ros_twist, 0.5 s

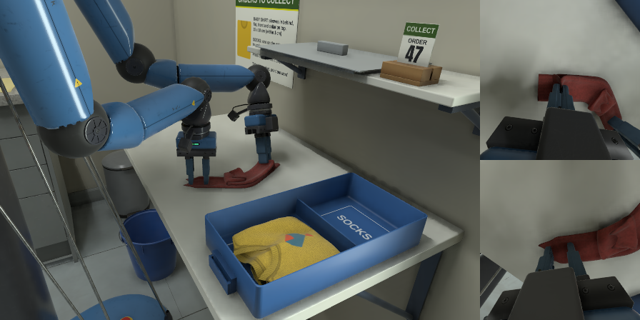R 341 60 834, 0 0 -100, 96 -27 0, 28. L 535 92 850, 0 -38 -92, -82 -54 22, 4. Base. Camera 222 -693 1257, 26 86 -44, 96 -29 1

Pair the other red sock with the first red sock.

right_twist: {linear: {x: 0.000, y: 0.000, z: -0.001}, angular: {x: 0.00, y: 0.00, z: 0.00}}
right_gripper: {position: 0.024}
left_twist: {linear: {x: 0.000, y: 0.000, z: 0.000}, angular: {x: 0.00, y: 0.00, z: 0.00}}
left_gripper: {position: 0.003}
cmd_vel: {linear: {x: 0.000, y: 0.000}, angular: {z: 0.000}}
